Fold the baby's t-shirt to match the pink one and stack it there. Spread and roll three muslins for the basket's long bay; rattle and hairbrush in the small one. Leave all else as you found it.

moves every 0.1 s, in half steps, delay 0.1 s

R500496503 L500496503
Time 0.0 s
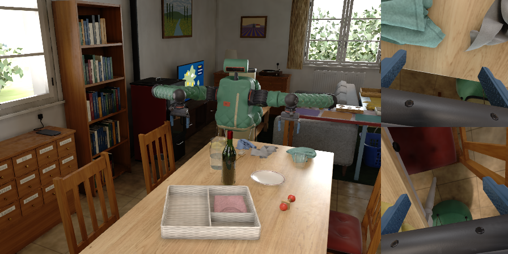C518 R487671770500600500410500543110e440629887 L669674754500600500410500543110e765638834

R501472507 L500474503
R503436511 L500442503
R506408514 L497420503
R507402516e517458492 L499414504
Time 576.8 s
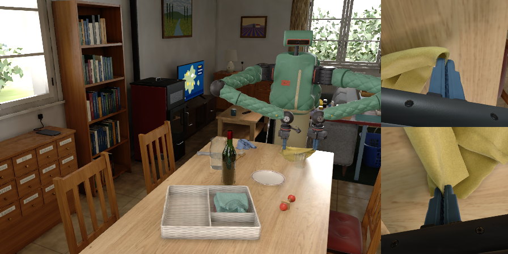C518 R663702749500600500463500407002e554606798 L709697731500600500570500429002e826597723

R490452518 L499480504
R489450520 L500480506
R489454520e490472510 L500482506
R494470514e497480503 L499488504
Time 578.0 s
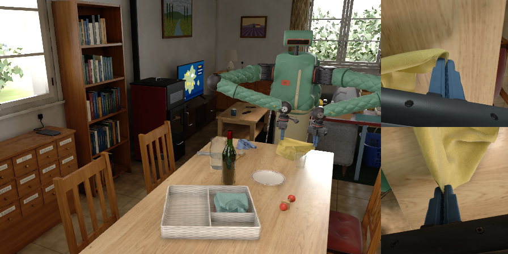C518 R660688754500600500462500407002e549597802 L708692732500600500570500429002e827595724

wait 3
R499496504 L500494503500498500500
R499494504 L499492504500496500500
R496490504 L497488503500492500500
R494488506 L497484503500490500500
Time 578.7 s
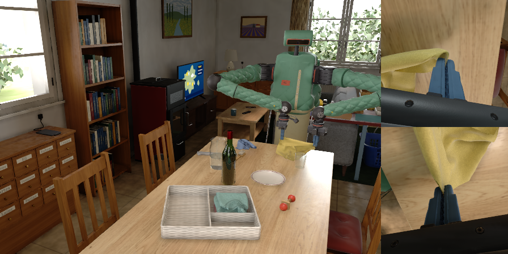C518 R660688754500600500463500407002e549597802 L708691732500600500572500431002e827595724

R494482506 L496478504500486500500
R493478507 L496472504499480499500
R492474508500502500500 L494468506499476499500
R492474508 L493464507500474500500
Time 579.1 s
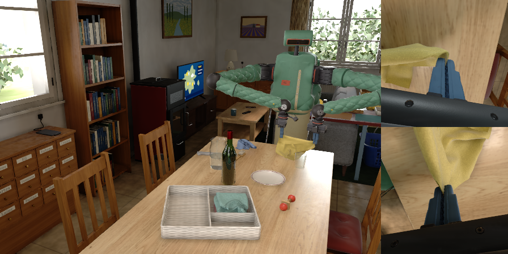C518 R658684755500600500462499407002e548595804 L708687732500600500580500440002e827594724

R490472510 L493462507500472500500
R490470513 L492460508500468500500e492486494
R490468513e496492504 L490460510500468500500e492484494
R489468511e492484511 L490458510500468500500e492486494
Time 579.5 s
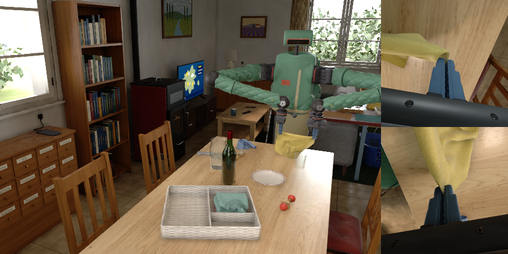C518 R657678757500600500462500408002e546592806 L706679734500600500591500459002e827592724

R487470513500502500500 L490460510500468500500
R489468514 L490460510500468500500
R490470516 L490462513500468500500
R489468514 L489462514500468500500
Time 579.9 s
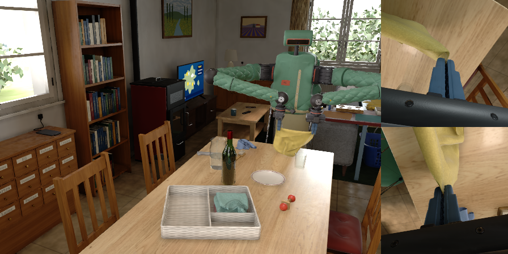C518 R654672759500600500461499408002e543588809 L704671735500600500598500482002e827588724

R487468516 L487460513499470499500
R487468516500502500500 L487460513500468500500
R489468517 L487460516500468500500e484486493
R489466517e492482514 L489462517500468500500e484482493
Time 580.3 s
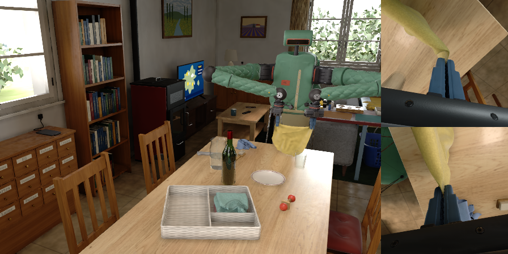C518 R652666762500600500460499408002e541585813 L702663738499600500600501506002e825586723

R487466518 L487460518501468499500
R489466520 L486460520501468499500
R489470520 L484462521500468500500
R487470518500502500500 L486462520500468500500
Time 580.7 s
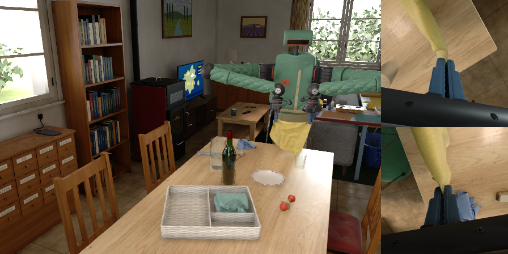C518 R650660765500600500460499408002e538580817 L700656741500600500596500526002e822582722

R487474521 L486464520500468500500
R487476521 L484466521500468500500
R486476520 L484466524500468500500e476482490
R484478521 L484466524500468500500e475478492
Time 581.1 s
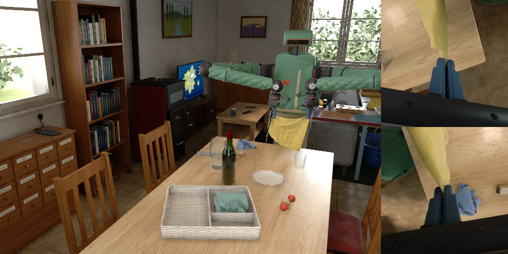C518 R647655769500600500459499409002e536578822 L696649745500600500587500549002e819579720

R484482524500502500500 L484468524500468500500
R486486525 L483470525500468500500
R486488523 L483472525500468500500
R486492525e489494523 L483474525500468500500
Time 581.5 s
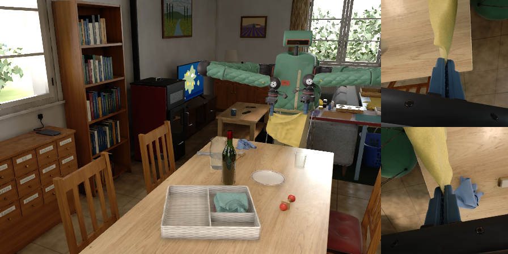C518 R644651773500600499458499409002e533576827 L693642749500600500573500568002e814574719

R484492527e486498525 L483478525500470500500
R484492524500502500500e486502525 L482480527501472499500
R486494523 L483484525501476499500
R487496521 L486486523500480500500
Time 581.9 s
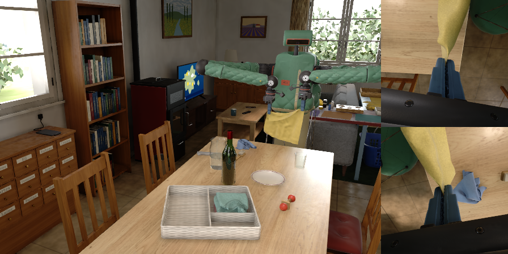C518 R640650778500600500458500409002e530575833 L689638755500600500554500584002e809570717

R492496517 L490488518500484500500
R493498513 L493490516500486500500
R496498510 L496494513
R499498507 L497496508500496500500
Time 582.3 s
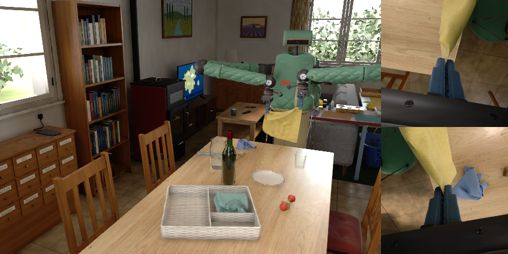C518 R638649781500600500458500409002e528575837 L687636758500600500544500590002e804568716

hold
hold
hold
R500496503
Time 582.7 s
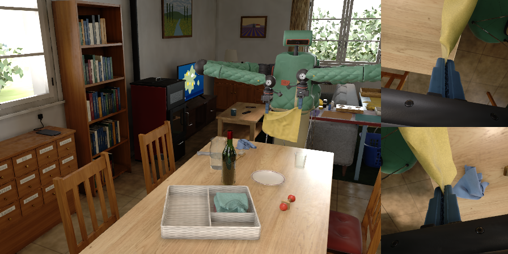C518 R638649782500600500458500409002e528575837 L687636759500600500543500590002e803568716

L500496503499498501500
L503496503
L503498503500500500500
R501498501
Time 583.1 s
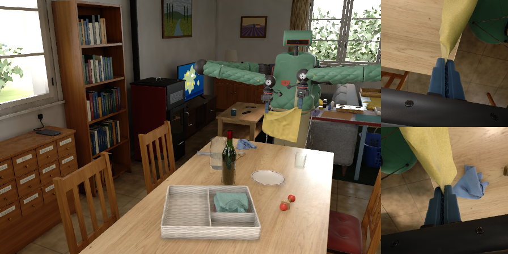C518 R638649782500600500458500409002e527575838 L687636759500600500542500591002e804568716

hold
hold
hold
hold
hold
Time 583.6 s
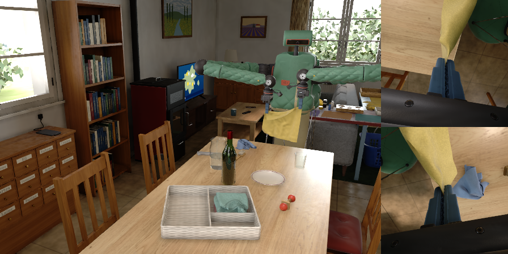C518 R638649782500600500458500409002e527575838 L687636759500600500542500591002e804568716

hold
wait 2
R506520511 L506518514
R511542523 L510540524
R513550527 L513552527e496528493
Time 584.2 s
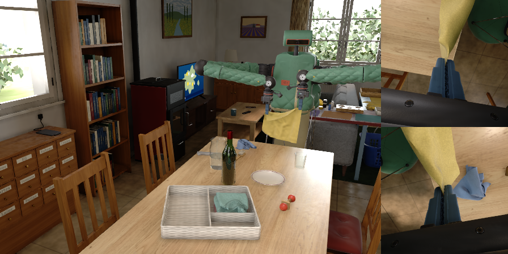C518 R639653783500600500458500409002e527576837 L688639761500600500543500591002e804569715

R513550527 L511552525
R513550527 L513550527
R510550524e504534490 L511550523
R499546501496500501500e504524493 L499546499494500503500
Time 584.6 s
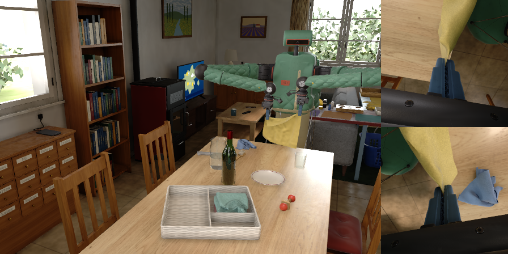C518 R641662788500600500458500409002e528583835 L690649765500600500542500591002e802575714

R489540475492500503500 L486542472492500506500
R482536462489500506500 L480538458490500504500e494520494
R482534462489500506500 L480538455489500506500
R483536463489500506500 L479540456489500506500
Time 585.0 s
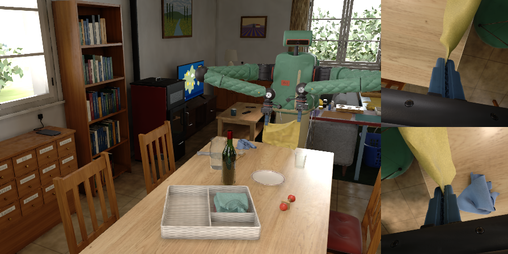C518 R639673783497600494458493410002e528587834 L687659759497600494542506590002e801580713

R483538463487500504500 L479540459489500506500
R482536462487500504500 L480538458489500506500
R482536462489500506500 L480538458487500507500
R484530467487500507500 L480538458484500507500
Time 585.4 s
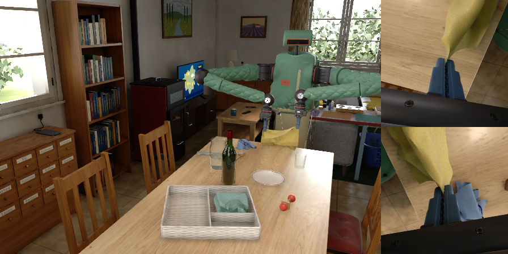C518 R635682774494599486458485410002e528592833 L683669750494599487542515590002e800585712

R486526469484500507500 L480538460484500507500e482520496
R486524472482500507500 L482538462484500507500
R486524472483500508500 L480536460483500508500
R487524470483500508500e506514489 L482536462483500508500
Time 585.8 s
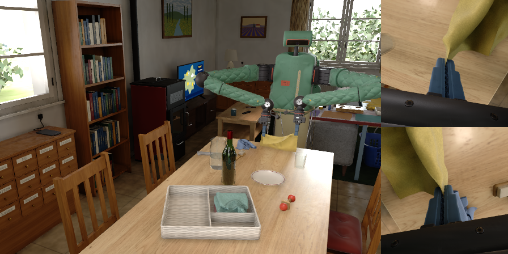C518 R631688767489596475459473413002e529597832 L678678741489596476541527587002e798590712

R486526469483500508500 L482538459483500508500
R486526469483500506500 L482538459483500508500
R487526473483500506500 L482540459483500508500
R489518477480500508500 L482534465480500508500
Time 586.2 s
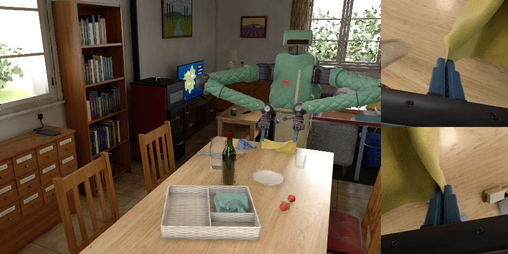C518 R628694760484592464461461417002e530601831 L674686731483592465539539583002e796595711

R492512480479500510500 L483534466479500510500
R493510482479500510500 L484534467479500510500
R493512484479500510500 L484534467479500510500e486530497
R499516496487500507500e507518490 L490530479
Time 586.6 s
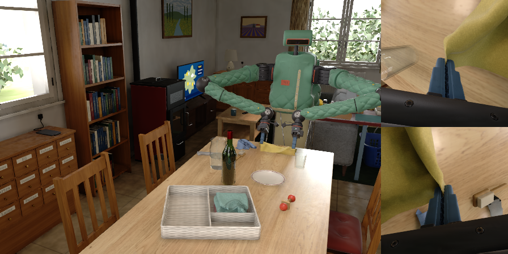C518 R626697756478584451464446424002e531606830 L670694723477584452536554576002e794602711

R501516507 L494526492494500503500
R504516513 L499524499
R504520513 L500524500
R503520506503500497500 L499522499504500499500
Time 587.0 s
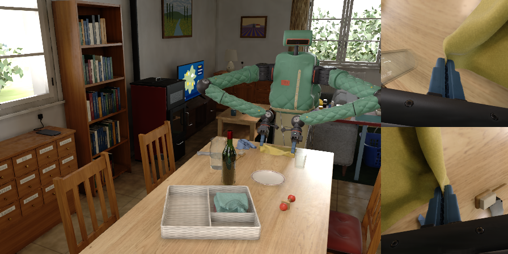C518 R626702757476582448465443426002e532609829 L669701721476582448535557574002e792607711

R500522500507500496500 L497522494508500497500
R499522496510500496500 L496524493510500496500
R497520494510500496500 L497522494510500496500
R496514490510500496500 L497516492510500496500
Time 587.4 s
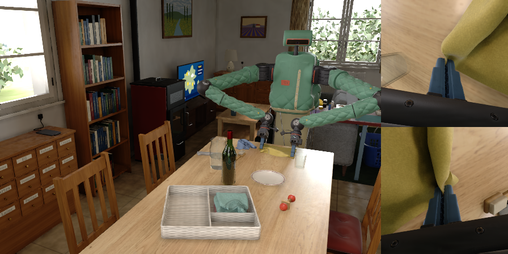C518 R626706756478585452464447423002e532611829 L668706720477585452536553577002e791609711

R494506489e503492492 L494506489506500497500
R493500484504500499500 L494500486503500497500
R493500484504500499500 L494500486503500497500
L496500493
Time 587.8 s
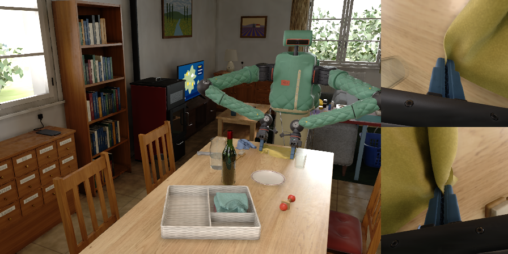C518 R625708753480588457463452420002e533610828 L667708716480588457537548579002e789609710

R499498499
hold
hold
hold
R501498501500500500510
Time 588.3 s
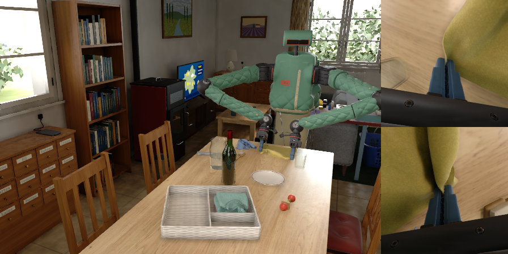C518 R624709752480588457463453420002e533610828 L667709716480588457538547580002e789608710

R501496501500500500516
hold
R501500504
hold
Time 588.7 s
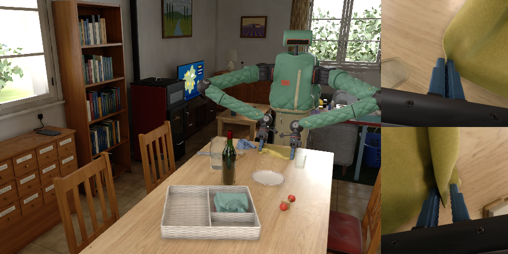C518 R624708752480588457463453420017e533609828 L667709716480588457538547580002e789608710

R500498503501500499505
R501490504507500496500
R501482507513500493506
R503474506516500493500
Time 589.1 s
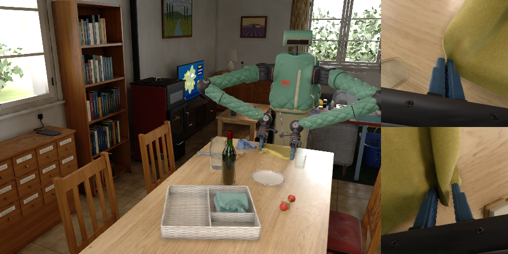C518 R624707753482590460462456418029e532608828 L667709716480588457538547580002e789608710

R501472504518500493500
R500478497521500490500
R496486490527500487504e507472484
R494490486528500486500
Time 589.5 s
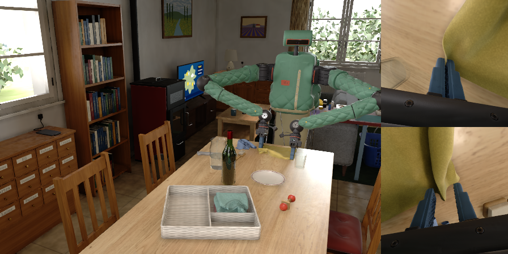C518 R624703753488596474459472413033e532603828 L667709716480588457538547580002e789608710

R496490484527500487500
R493488484528500486500
R494488486527500487500
R497492494516500493500
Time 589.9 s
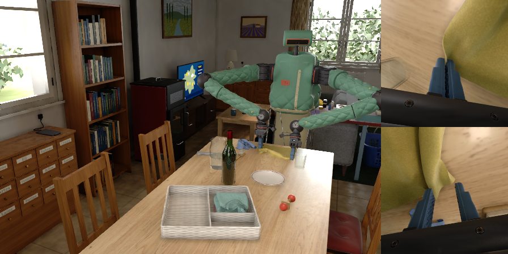C518 R623701749498600495458494410032e533599825 L667709716480588457538547580002e789608710

R500496500506500497500
hold
hold
R504512496
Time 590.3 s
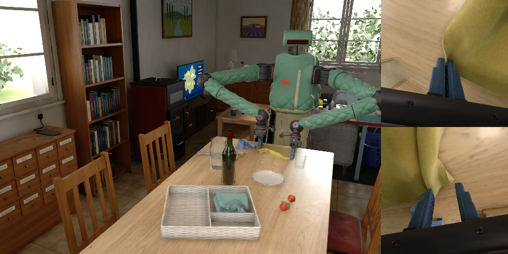C518 R623701748500600500458500409032e533598824 L667709716480588457538547580002e789608710

R507526490500500500497
R508534489
R507530490e517522477
R504522496e513512482
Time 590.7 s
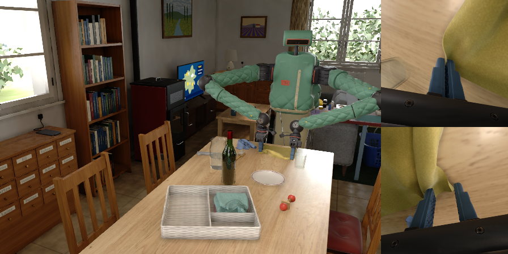C518 R624705746500600500458500409029e535602822 L667709716480588457538547580002e789608710

R503512500e508510489 Le492498497
R500510503
R500508503
hold
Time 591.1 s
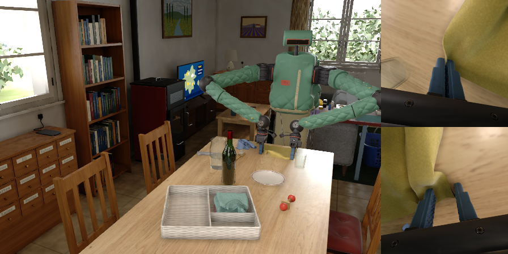C518 R624710745500600500458500409029e536603820 L667709716480588457538547580002e788608710

R501500501
R501500501500500500496
hold
hold
R500498503499500501497
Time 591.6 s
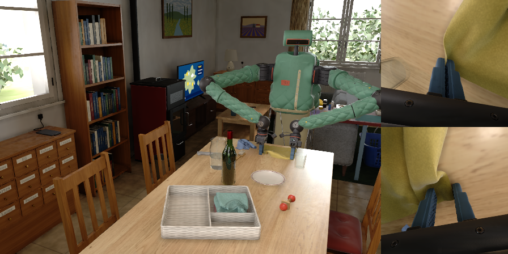C518 R624710745500600500458500409025e536604820 L667709716480588457538547580002e788608710

hold
hold
hold
R501498501500500500497
hold
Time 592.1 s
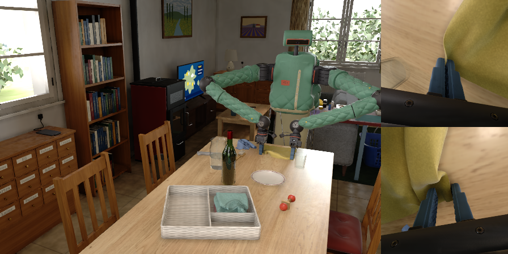C518 R624710746500600500458500409023e536603820 L667709716480588457538547580002e788608710

hold
hold
R500498503500500500497
hold
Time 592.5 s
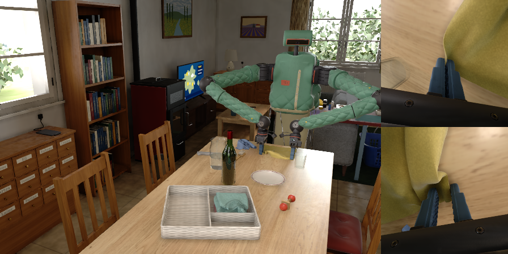C518 R624710746500600500458500409017e536603820 L667709716480588457538547580002e788608710

R501498501500500500497
R501498501500500500491
R500498503500500500497
hold
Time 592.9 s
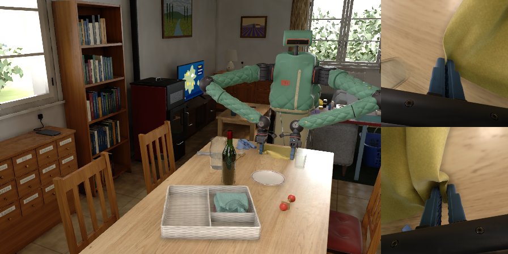C518 R624710746500600500458500409010e536604820 L667709716480588457538547580002e788608710

R500498503500500500497
hold
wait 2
R500498500500500500496
R501498501500500500504
